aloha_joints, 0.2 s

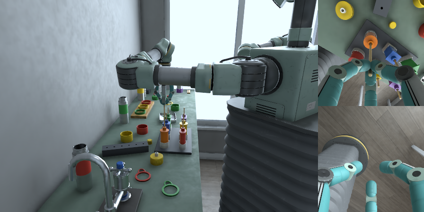R joints 114 52 -115 121 -108 92 -31, 415 -254 210, -1 0 -100, -38 -93 0, 31, tips 0 -24 147, 20 12 146, -20 12 146. L joints 89 48 -76 112 -134 131 42, 457 246 247, 1 3 -100, 90 44 2, 2, tips 0 7 147, 7 -5 147, -9 -6 146. Torso joints 414. Base. Camera -372 778 546, 81 -50 -31, -53 -85 -2
[1.558, 0.843, -1.326, 1.953, -2.339, 2.279, 0.738, 0.01, 0.000, 0.007, 0.147, 0.007, -0.005, 0.147, -0.009, -0.006, 0.146, 1.982, 0.911, -2.014, 2.117, -1.890, 1.613, -0.534, 0.22, 0.000, -0.024, 0.147, 0.020, 0.012, 0.146, -0.020, 0.012, 0.146, 0.414, 0.000, 0.000, 0.000]

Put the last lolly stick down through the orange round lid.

[1.517, 0.847, -1.326, 1.964, -2.354, 2.247, 0.758, 0.00, -0.001, 0.002, 0.144, 0.001, -0.001, 0.143, -0.002, -0.002, 0.143, 1.982, 0.910, -2.014, 2.117, -1.890, 1.613, -0.534, 0.21, 0.000, -0.024, 0.147, 0.020, 0.012, 0.146, -0.020, 0.012, 0.146, 0.414, 0.000, 0.000, 0.000]
